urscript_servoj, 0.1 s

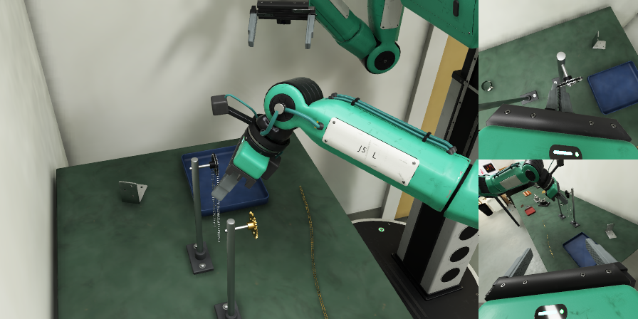R joints -7 2 8 143 59 -95 143, 399 -128 1113, 41 78 -48, 87 -49 -5, 110. L joints 45 41 -59 108 40 -72 -157, 628 171 1010, 50 -18 -85, -52 -84 -13, 4. Torso joints 802. Camera 811 765 1583, -26 -73 -63, -94 33 1
servoj([-0.1305, 0.0430, 0.1351, 2.4890, 1.0259, -1.6575, 2.4996]) # right
rq_move(0) # right
servoj([0.7820, 0.7197, -1.0224, 1.8848, 0.6897, -1.2480, -2.7393]) # left
rq_move(247) # left
set_torso([0.802])

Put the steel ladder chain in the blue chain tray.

rq_move(255) # left
